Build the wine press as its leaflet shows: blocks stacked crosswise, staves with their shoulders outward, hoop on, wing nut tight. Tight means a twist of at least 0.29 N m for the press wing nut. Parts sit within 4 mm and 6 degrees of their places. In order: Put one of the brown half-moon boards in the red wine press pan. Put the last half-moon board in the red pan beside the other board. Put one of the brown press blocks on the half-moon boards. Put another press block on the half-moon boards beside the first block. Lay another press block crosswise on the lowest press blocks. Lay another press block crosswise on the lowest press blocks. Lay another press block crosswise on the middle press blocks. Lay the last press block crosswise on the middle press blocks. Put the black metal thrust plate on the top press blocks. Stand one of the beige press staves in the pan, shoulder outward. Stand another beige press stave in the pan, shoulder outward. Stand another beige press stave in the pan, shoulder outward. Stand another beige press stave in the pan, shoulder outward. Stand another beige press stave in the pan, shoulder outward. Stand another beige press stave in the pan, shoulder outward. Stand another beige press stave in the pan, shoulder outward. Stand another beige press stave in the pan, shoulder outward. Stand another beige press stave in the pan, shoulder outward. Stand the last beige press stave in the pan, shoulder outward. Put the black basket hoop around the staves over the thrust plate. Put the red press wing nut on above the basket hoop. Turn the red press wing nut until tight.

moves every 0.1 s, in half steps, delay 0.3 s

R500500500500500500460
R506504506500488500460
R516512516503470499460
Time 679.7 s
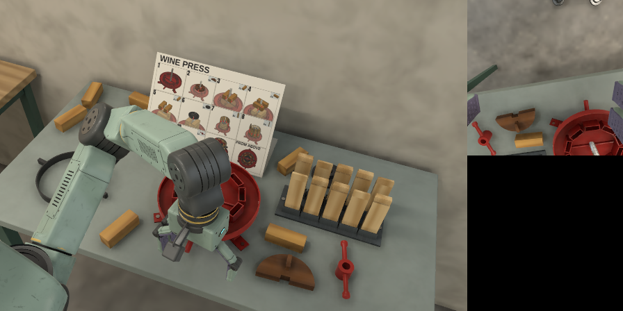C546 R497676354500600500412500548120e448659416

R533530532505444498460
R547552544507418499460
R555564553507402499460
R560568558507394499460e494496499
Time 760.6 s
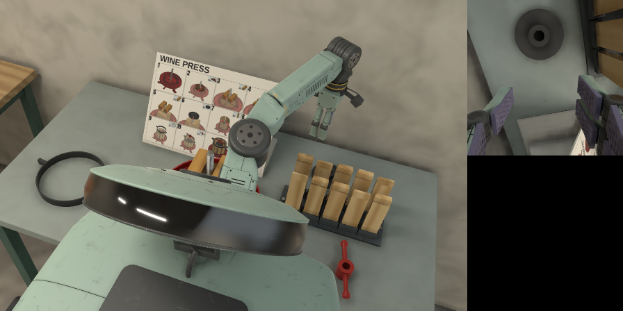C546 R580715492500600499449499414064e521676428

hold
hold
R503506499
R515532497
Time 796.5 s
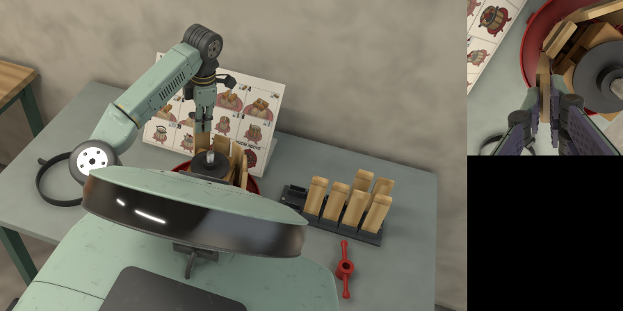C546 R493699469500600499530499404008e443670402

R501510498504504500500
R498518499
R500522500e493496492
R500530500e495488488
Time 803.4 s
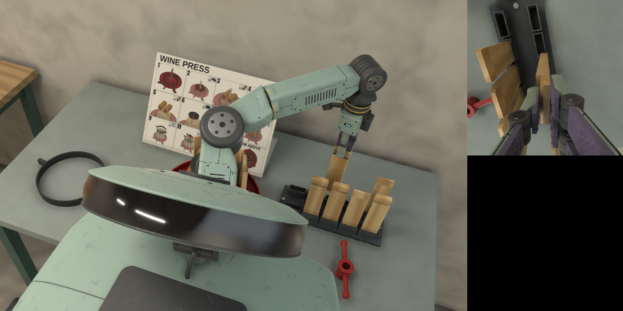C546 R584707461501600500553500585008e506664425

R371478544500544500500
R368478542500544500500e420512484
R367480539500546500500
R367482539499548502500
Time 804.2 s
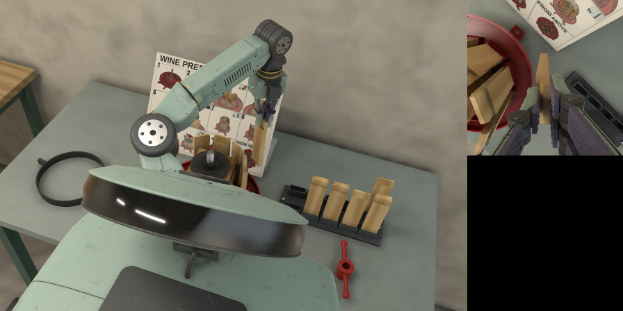C546 R530698478500600499593500537008e471666419

R366492520501554503500
R379496496502556501500e441500461
R397502467500560500500e431494446
R427510428500564500500
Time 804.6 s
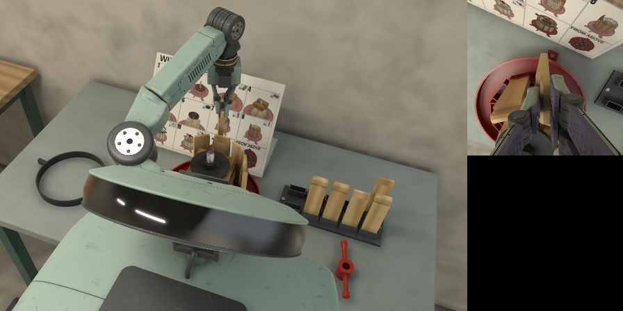C546 R502695484501600500600499503008e460668414

R451516402499564502500e417502418
R476518402497554501500e434494421
R492512423497538501500e456494442
R502508455498520499500e477500471
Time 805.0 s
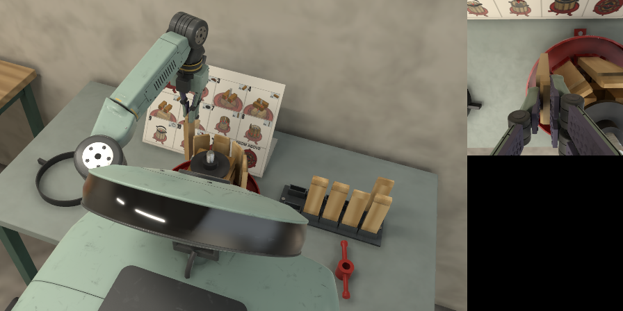C546 R483697475500600501592500460008e445668403

hold
hold
R502498501498500499500
hold
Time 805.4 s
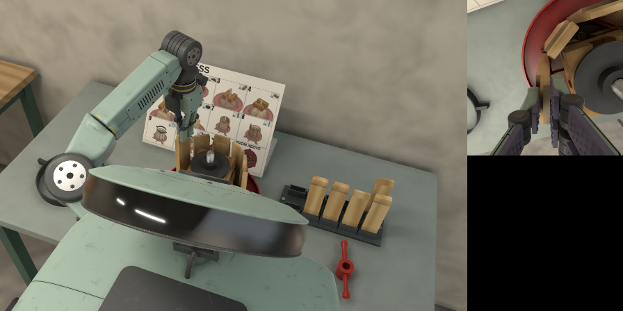C546 R481699461499600500580501440008e435668390

hold
R502506501502500501500
R504512500
R503518499
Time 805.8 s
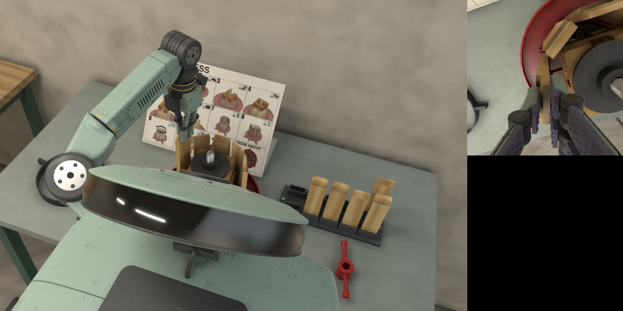C546 R481699462500600499580500440008e435668391

R500522500
R500530500
R500534500
R500532500
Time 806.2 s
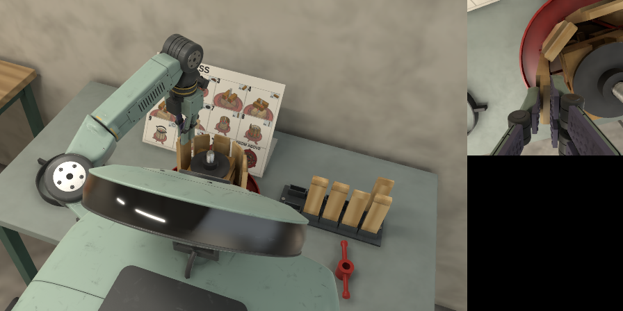C546 R482701461500600500580500440008e434669391

R500528500
R500516500
hold
R500502500
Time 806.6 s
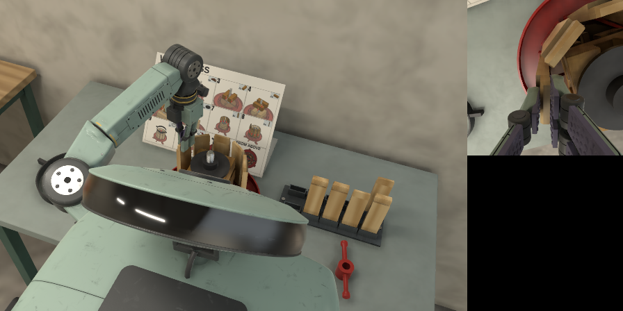C546 R482708462499600500580501440008e433672390

hold
R500502500500500500514
R500502500500500500513
hold
hold
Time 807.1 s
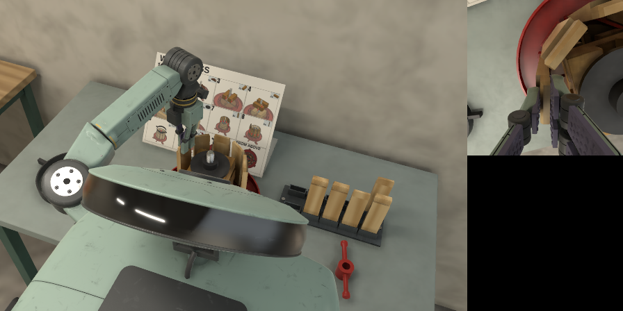C546 R482709462500600500580500440008e432673390

R500496500
R500476500
R502456501
R512450502500506500500
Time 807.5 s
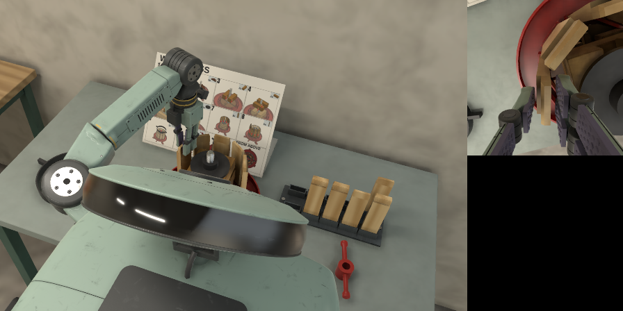C546 R482710462500600500580500440021e432673390

R532462504500514500500
R570474506500528500500
R605482507500542500506
R631488499500554500500
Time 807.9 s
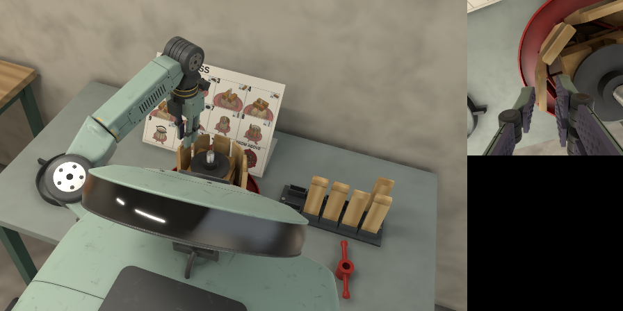C546 R483702462500600500578500438021e434670391

R636496490500558500500
R639502480500560500500
R637510475498560499500
R635520469499556497500
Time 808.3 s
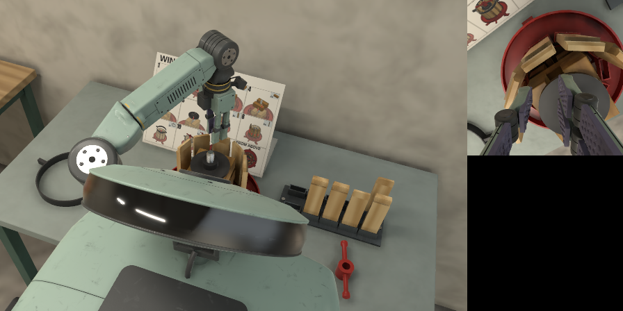C546 R505698462500600500556500417027e443667401

R635526466499554497500
R634532464501550498500
R633536461500548500500
R629538461500546500500
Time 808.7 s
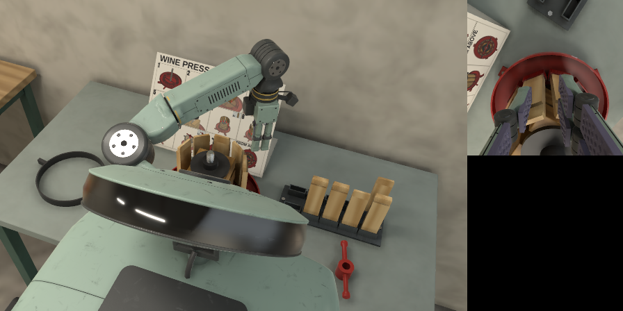C546 R533701457500600500518500402027e458668413

R626538462499544497500
R601532469499536497500
R574524477499526497500
R539512487501514498500
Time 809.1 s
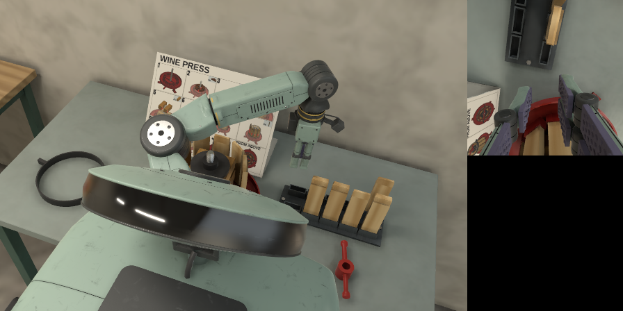C546 R560708450499600500483499401027e475670423

R514504496
hold
hold
hold
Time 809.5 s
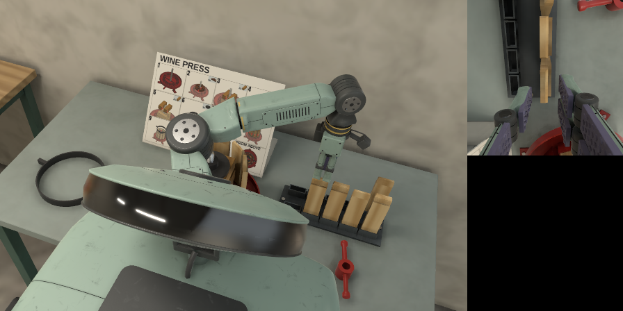C546 R574712446500600500467499405027e488673427

R499520502
R499540502
R499546502
R500538500
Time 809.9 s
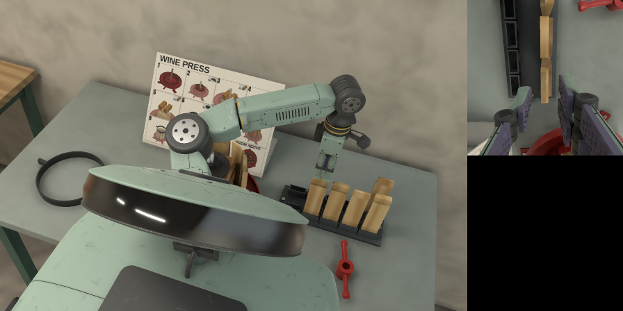C546 R574712446500600500468500405027e488673427

R500526500
R500516500500500500473
hold
hold
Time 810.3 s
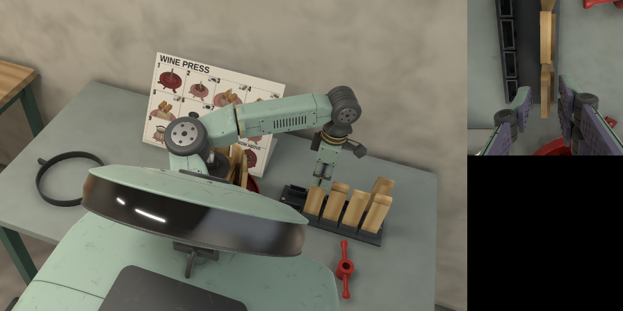C546 R574721446500600500468500405027e487676428

hold
hold
hold
hold
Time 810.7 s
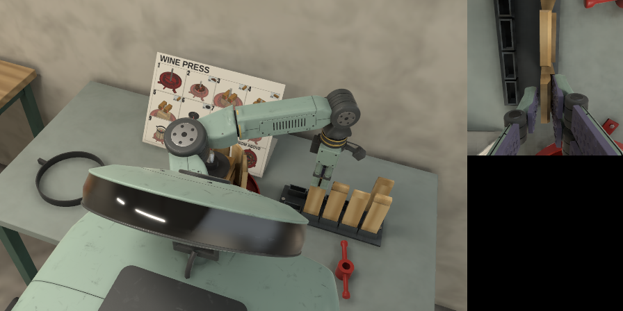C546 R574722446500600500468500405009e487677428

hold
R500496500
R500476500
R498456499
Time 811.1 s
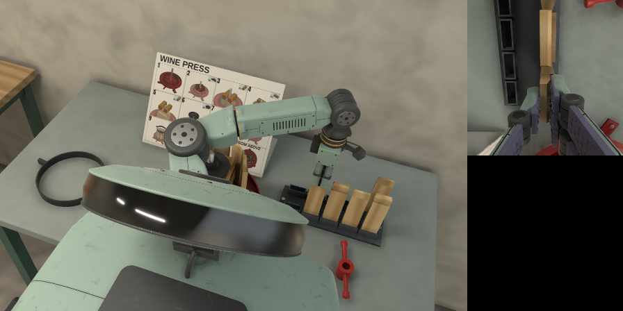C546 R574722446500600500468500405008e487677428

R488450493500502500500
R472454485500506500500
R439452469500516500500
R410448456500524500500
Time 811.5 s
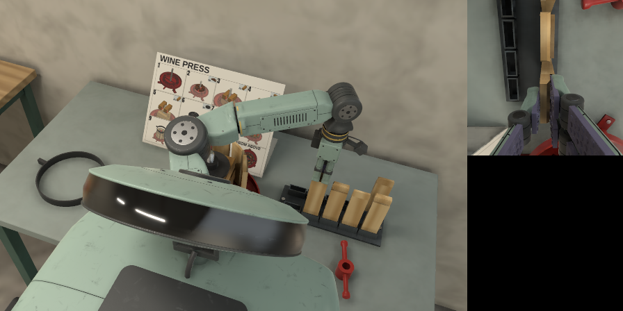C546 R573717446500600500468500405008e487675428

R391450449499528502500e403488461
R383454447497530501500e395478445
R376460448497532501500e390486438
R373466453497532501500e389484423
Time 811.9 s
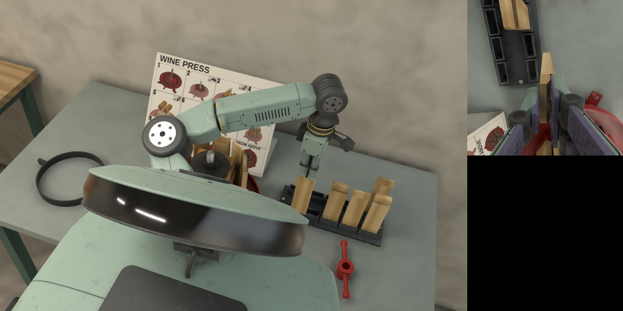C546 R560706439501600501456501410008e477672424

R366476457499532502500e388490409
R364482462498530504500e391490395
R362486468499530502500e399494385
R361488479497532501500e408496377
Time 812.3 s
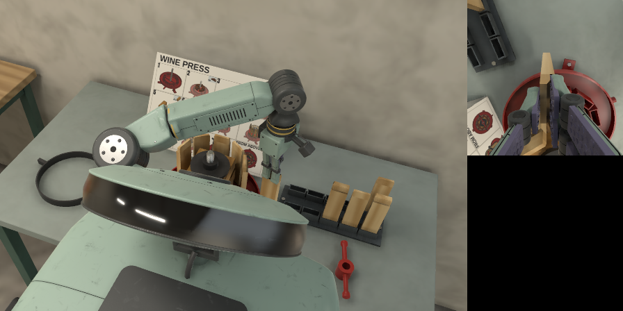C546 R534699429501600500437501422008e454669411

R361492492497534501500e426498377
R359494507497538501500e443494380
R371496532499542502500e463490405
R387498557499548502500e484484441
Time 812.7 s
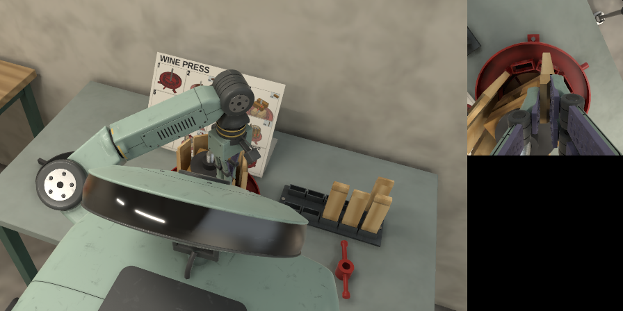C546 R507696423501600500422501437008e433668388

R418508587501556503500e502496501
R447516605502562501500e510518549
R476520598502558501500e517518561
R495518577502544501500e522496544
